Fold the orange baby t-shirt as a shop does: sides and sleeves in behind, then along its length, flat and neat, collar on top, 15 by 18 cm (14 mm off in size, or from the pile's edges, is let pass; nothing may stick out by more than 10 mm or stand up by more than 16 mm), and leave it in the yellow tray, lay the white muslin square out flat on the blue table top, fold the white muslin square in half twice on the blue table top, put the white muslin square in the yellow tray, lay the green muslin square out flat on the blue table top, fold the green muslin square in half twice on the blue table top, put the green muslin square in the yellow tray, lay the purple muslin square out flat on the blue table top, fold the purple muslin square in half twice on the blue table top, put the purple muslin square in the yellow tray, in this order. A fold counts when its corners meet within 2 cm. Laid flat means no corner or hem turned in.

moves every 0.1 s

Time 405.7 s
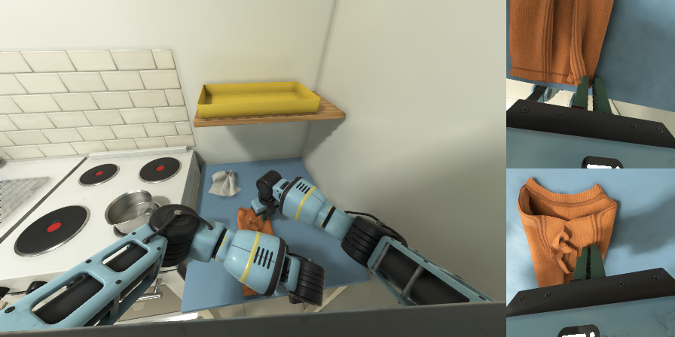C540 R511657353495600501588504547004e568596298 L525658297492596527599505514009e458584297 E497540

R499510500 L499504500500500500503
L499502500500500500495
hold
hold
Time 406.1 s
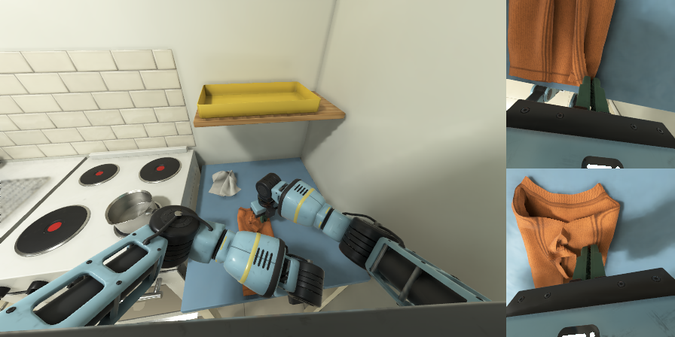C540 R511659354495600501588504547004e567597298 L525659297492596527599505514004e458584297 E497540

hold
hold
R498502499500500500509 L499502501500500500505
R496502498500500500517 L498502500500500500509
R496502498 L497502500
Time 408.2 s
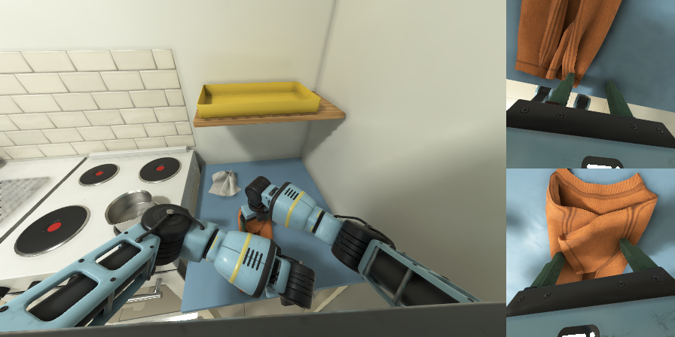C540 R502659349495600502588503547098e562598297 L519659296491596527599505513054e453584298 E497540

R496502498 L497501500
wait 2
R499502499
hold
L500500500
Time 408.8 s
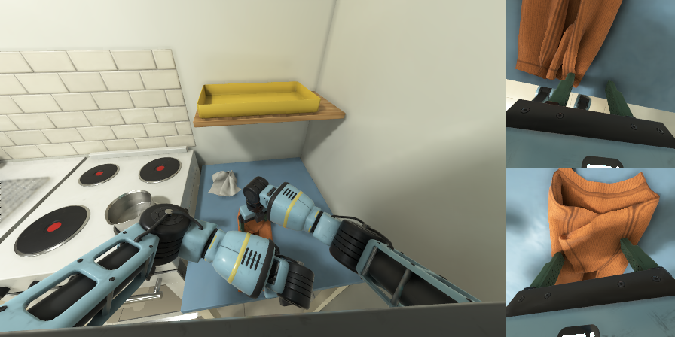C540 R501659348496600501588503547098e561598297 L519659296491596527599505513054e452584298 E497540

L500497500
L500494500
L500491501
L500490500
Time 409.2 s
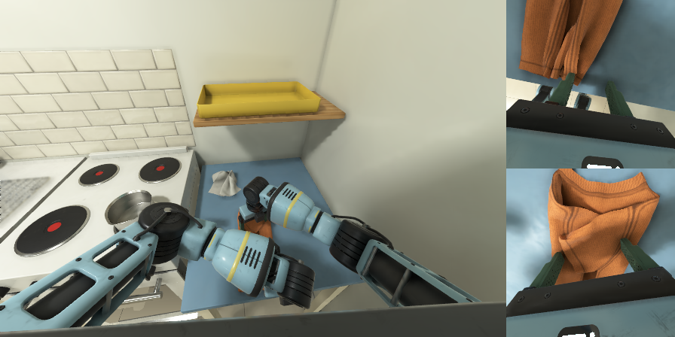C540 R501659348496600501588503547098e561598297 L519657296491596527599505513054e452583298 E497540

L500490500
L500490500e499492504
L500491501
L499494501
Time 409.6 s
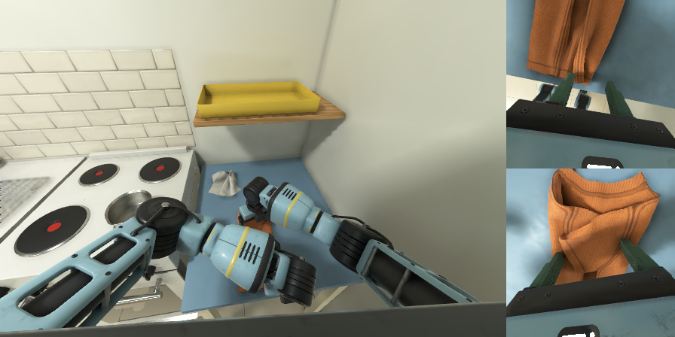C540 R501659348496600501588503547098e561598297 L519653296492596527599505513054e451580300 E497540

L495497500499500499500
L489499499498500499500
L481500498496500498500
L476500498495499498500
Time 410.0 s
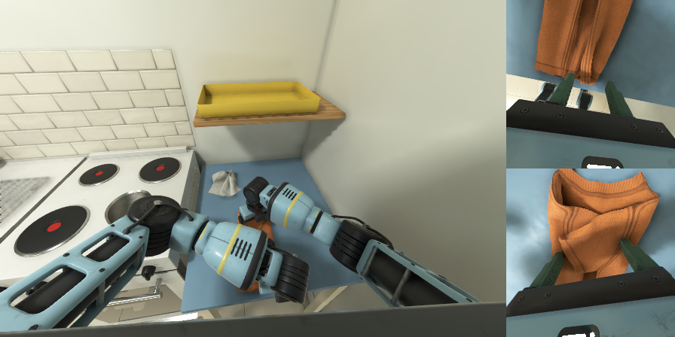C540 R501659348496600501588503547098e561598297 L515652295493596525599504513054e446580301 E497540

L474500498495499498500
L475500498496500498500e472496502
L481501499497500499500
L488501499498500499500
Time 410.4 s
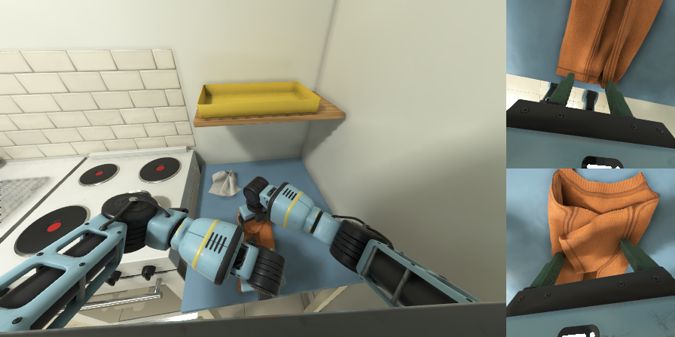C540 R501659348496600501588503547098e561598297 L504652295496598519599502514054e434579301 E497540

L495504499
L499506500499500500500
L500509500
L500511500
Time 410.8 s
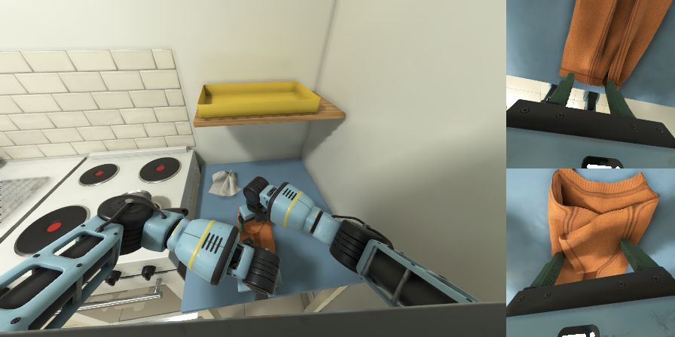C540 R501659348496600501588503547098e561598297 L503654294496598517599501514054e432580301 E497540

L500512500
L500511500
L500509500
L500508500
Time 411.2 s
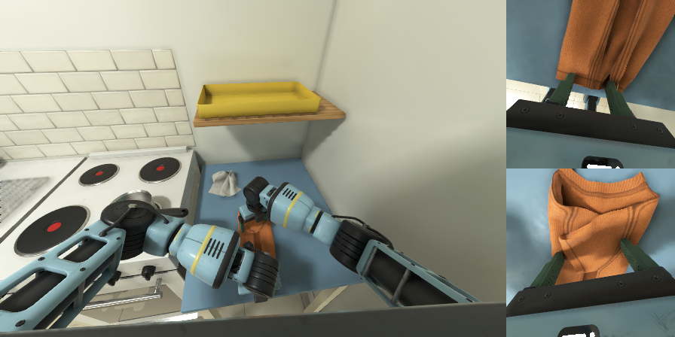C540 R501659348496600501588503547098e561598297 L503659294496598517599502514054e433583300 E497540

hold
hold
hold
L501503500500500501505
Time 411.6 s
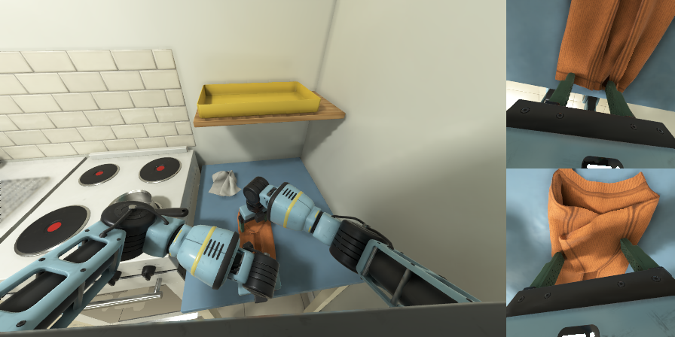C540 R501659348496600501588503547098e561598297 L503659294497598517599501514054e433583299 E497540

L502503501500500501511
L503503501
L503503501500500501505
L503503501
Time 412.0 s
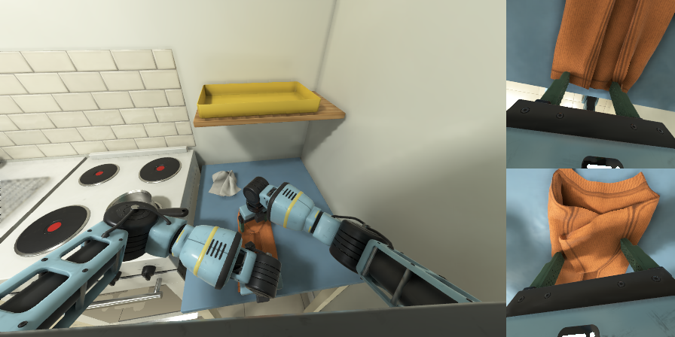C540 R501659348496600501588503547098e561598297 L504659295497598518599501514069e434584299 E497540

L503503501500500501506
L503503501
L503503501500500500507
L503503501
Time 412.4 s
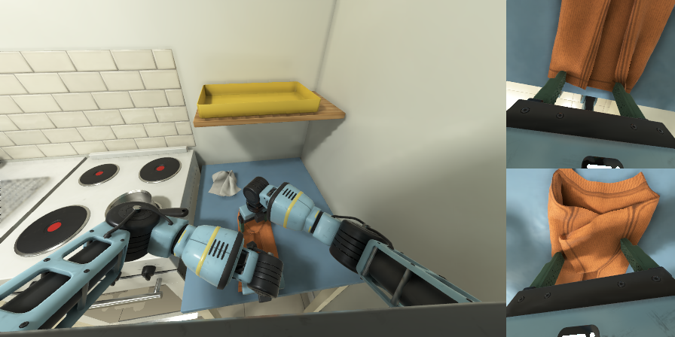C540 R501659348496600501588503547098e561598297 L506659295497598518599500513081e435584299 E497540

L503503500500500501506
L504503500
L504503500499500501507
L504503501
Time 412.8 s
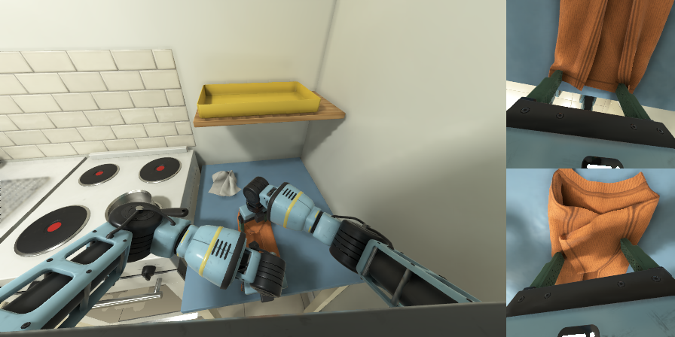C540 R501659348496600501588503547098e561598297 L507659295497598518599500514093e436584299 E497540

L504503501500500501506e507498501
L503503501
L503503501500500501505
L503502501
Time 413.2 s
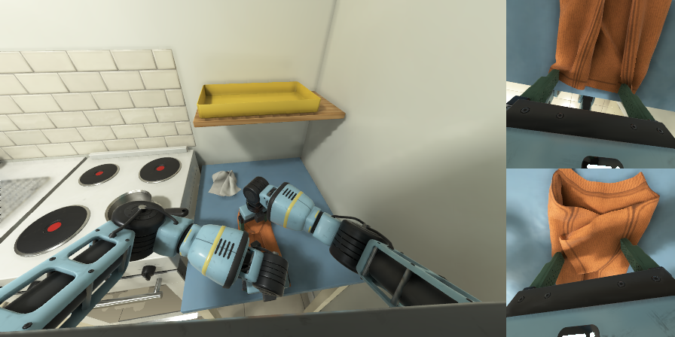C540 R501659348496600501588503547098e561598297 L509659295498598518599500514103e438584300 E497540

L503502500500500501506
L503503500
L502502500
L501502500
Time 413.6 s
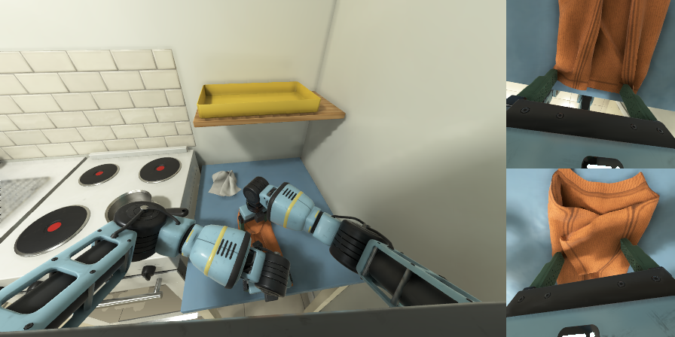C540 R501659348496600501588503547098e561598297 L510659295498598518599499514109e439584299 E497540

hold
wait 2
R499500499 L500500500
R499497499 L500498500
R500493500e505496503 L500494500
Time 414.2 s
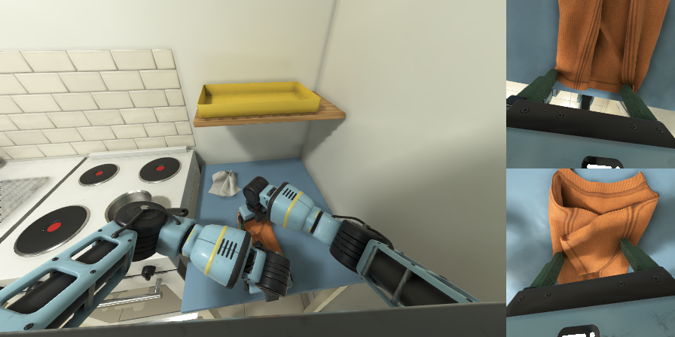C540 R501658348496600501588503547098e561598297 L510659295498598518599500514109e439584299 E497540

R500490500 L499491501
R500489500 L500488500
R500488500500501500497 L500487500499500501497
R500486504501503500500 L500485503500500501500
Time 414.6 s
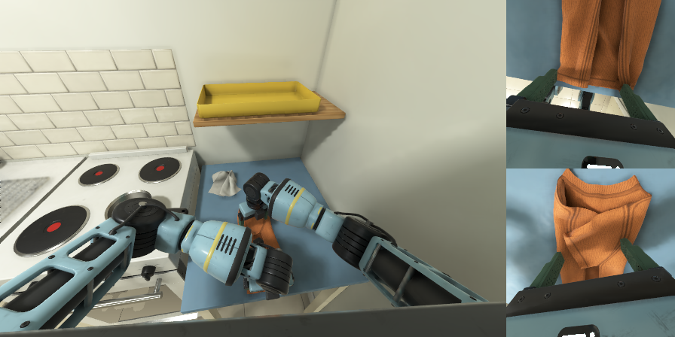C540 R501653348495600501589504546096e563596298 L510654295497598518599501514109e439581300 E497540

R501485507501506500492 L500484506501500500491
R501484512502509500500 L499483509502500500500
R501485516503513500493 L499482512502500500494e498486505
R501486519503515500500 L499482514503500500500e498485505
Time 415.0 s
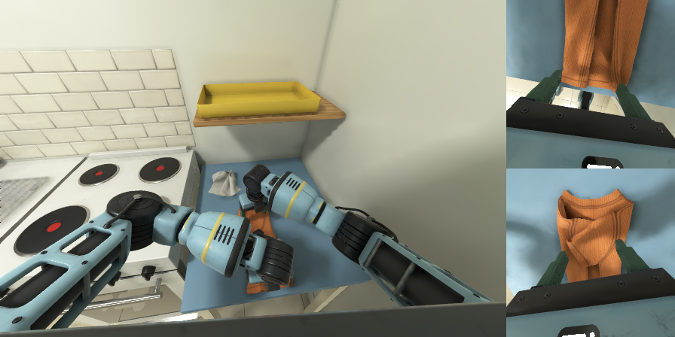C540 R501647353496600505594502534081e562593300 L510646299497598520599501514094e438577302 E497540

R502487519503515499495 L499484514503500500496e498487504
R501489516503513499500 L500487512502500500500
R501491513502510499500 L500489510502500500500
R501495508501506500500 L500494506
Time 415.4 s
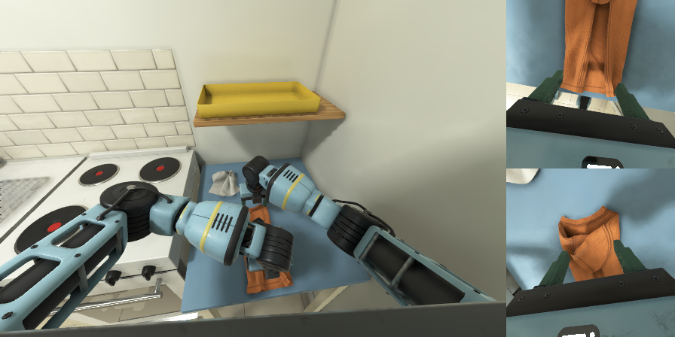C540 R502642359498600509599501517076e559590302 L510641304497597523599500514090e437572304 E497540

hold
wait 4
R500501500
hold
hold
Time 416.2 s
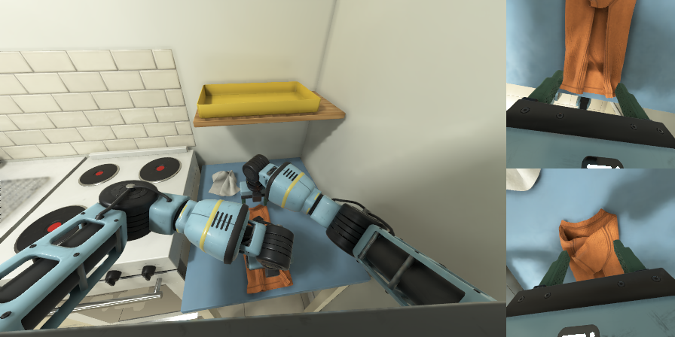C540 R502641361498599510599501514076e559590302 L510640305497597524599500514090e437572304 E497540

hold
R500502500 L498500500500503500497
R500503500 L497500500501505501500
R499503501 L496499500501507501500
R499503501 L496499499500509502496
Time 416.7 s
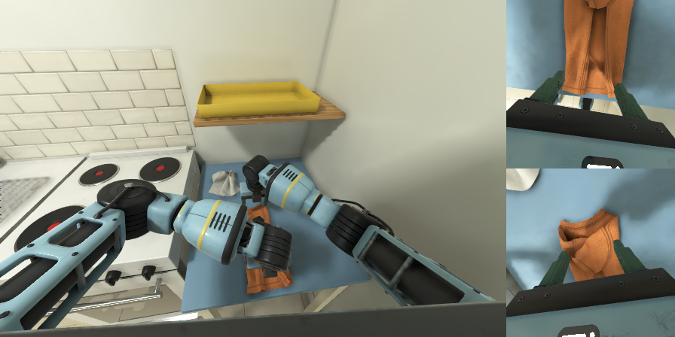C540 R502642361498599510599501514076e558590302 L509640305497597525600501507087e436571304 E497540

R499504502 L495499499500510502500
R499505501499500500500 L495499498501510501497
R499505501 L494498499501511501500
R499505502 L493498499501513502497
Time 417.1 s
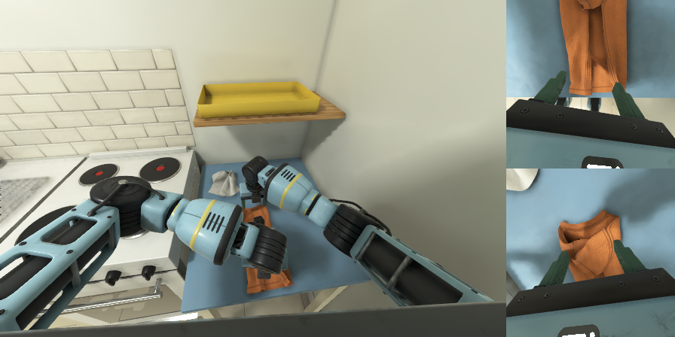C540 R501644361498600509599501514076e557590302 L507639304499597526600503494080e434569305 E497540

R499506502 L493499499501514503500
R499506502499500500500 L493499498501514503496e495490502
R499506502 L493498498501515502500e494488502
R499506502 L492498498501516502496
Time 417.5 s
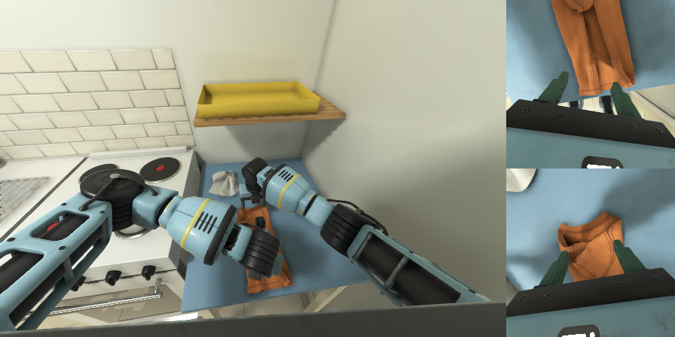C540 R501646362498600508599501514076e555589302 L503638304501596528595508470073e431565306 E497540

R499507501499500500500 L492498498501516503500
R499507501 L492498498501516503496
R499506501 L492498498501517503500
R499507501 L491498498501517503495
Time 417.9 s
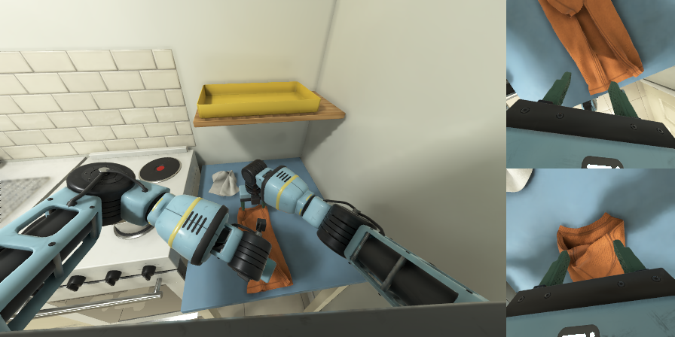C540 R500649363498600507599501514076e553589302 L500637303504596529585512448065e427561306 E497540

R499508501 L492498498501517503500
R499507501 L492498498501517503496
R500507501 L491498498501517503500e492487501
R500507500 L492498498501517503497
